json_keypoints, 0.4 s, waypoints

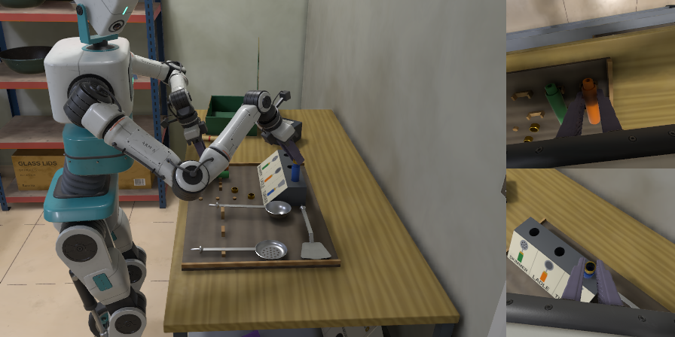R 626 -134 156, 55 23 -81, 39 -92 0, 21. L 378 104 32, 34 -5 -94, 13 99 0, 24. Base. Camera 219 -1427 794, 18 87 -45, 98 -19 2
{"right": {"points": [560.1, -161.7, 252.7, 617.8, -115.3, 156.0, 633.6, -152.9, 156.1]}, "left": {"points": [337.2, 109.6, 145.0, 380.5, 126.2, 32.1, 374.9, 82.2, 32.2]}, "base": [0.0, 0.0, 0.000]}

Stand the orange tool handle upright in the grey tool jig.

{"right": {"points": [551.7, -164.6, 248.9, 619.8, -124.5, 158.0, 627.7, -142.9, 158.1]}, "left": {"points": [336.1, 109.6, 145.1, 377.7, 114.3, 32.2, 375.3, 94.1, 32.2]}, "base": [-0.2, 0.0, 0.000]}
